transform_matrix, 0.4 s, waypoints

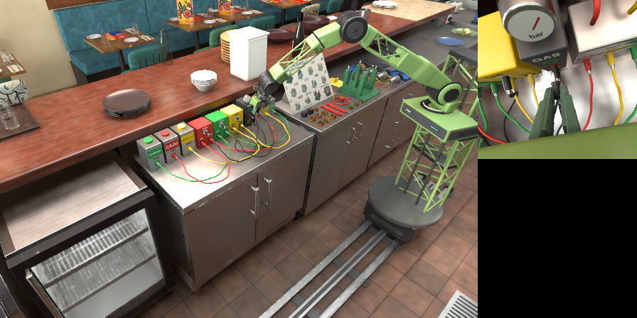R 1051 -293 980, 15 -36 -92, -92 -39 0, 12. Base. Camera 1605 1234 1913, -22 -76 -61, -96 29 -1
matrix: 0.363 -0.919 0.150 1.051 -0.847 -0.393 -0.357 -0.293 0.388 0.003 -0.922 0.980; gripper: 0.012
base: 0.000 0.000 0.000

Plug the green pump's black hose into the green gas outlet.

matrix: 0.361 -0.920 0.154 1.054 -0.847 -0.392 -0.359 -0.301 0.390 -0.001 -0.921 0.977; gripper: 0.000
